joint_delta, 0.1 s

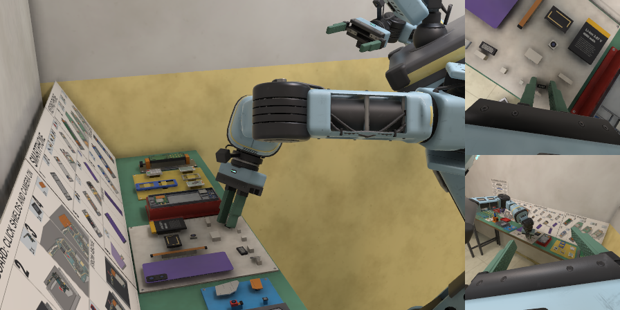R joints 114 120 -62 140 -4 39 -84, 322 -291 361, 54 84 -7, 79 -48 37, 110. L joints 128 30 -113 106 -107 88 130, 533 199 17, 25 36 -90, 80 -60 -1, 25. Torso joints 381. Base. Camera 195 1258 501, 28 -92 -29, -96 -28 -4

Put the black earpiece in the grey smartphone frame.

L500500500500500500500491 B500500500
